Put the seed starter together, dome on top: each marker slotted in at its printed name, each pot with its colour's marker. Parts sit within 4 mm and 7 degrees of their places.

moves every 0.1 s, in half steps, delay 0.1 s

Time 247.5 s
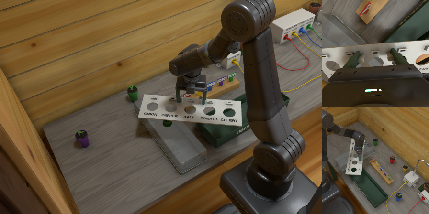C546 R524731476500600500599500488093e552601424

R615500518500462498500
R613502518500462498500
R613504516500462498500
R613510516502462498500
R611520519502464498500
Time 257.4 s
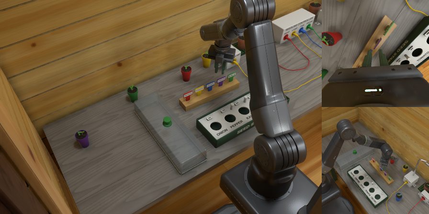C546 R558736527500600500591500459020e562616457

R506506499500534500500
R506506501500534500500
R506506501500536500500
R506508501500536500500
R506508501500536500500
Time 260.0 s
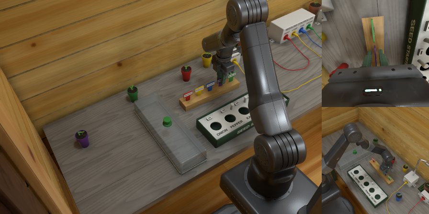C546 R560752528500600500548500412020e561624466

hold
R502498498500500502480
hold
R500498498500500500500
hold
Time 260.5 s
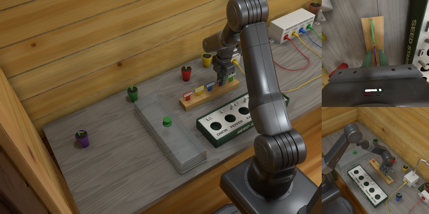C546 R561753528499600500548500412020e562625466

hold
hold
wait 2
R500476498
R500450498
R500430498
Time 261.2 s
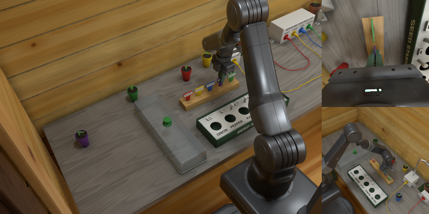C546 R560750528500600500548500412002e562624466

R499426494
R493422479
R485424458
R476444432500498500500
R469470413
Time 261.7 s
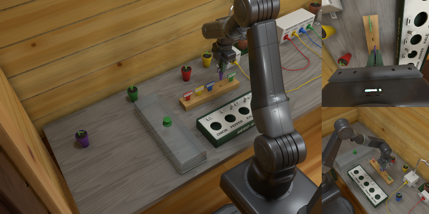C546 R558730522500600500548500412002e564613453

R466486403500498500500
R466492401498498500500
R466494401498496500500
R464494404
R464494402500498500500
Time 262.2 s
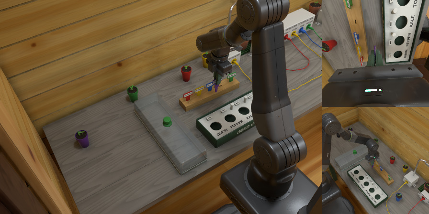C546 R549727497500600500550500414002e562603435

R466496403500498500500
R469510411
R475528425498498502500
R482542452
R491544477
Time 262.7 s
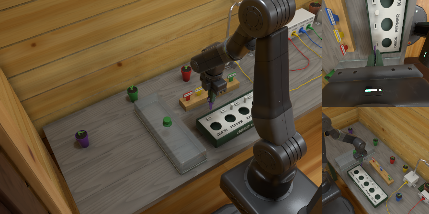C546 R541731475500600500552500414002e561598422

R497530492
hold
hold
hold
hold
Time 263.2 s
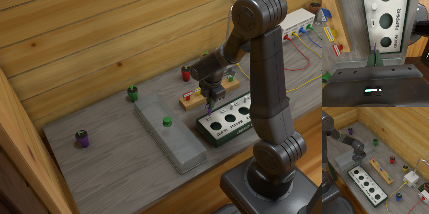C546 R541736473499600500552500414002e557600425

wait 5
R502500500
R502504500
R502508500
R502510498
R502512498
R502512498
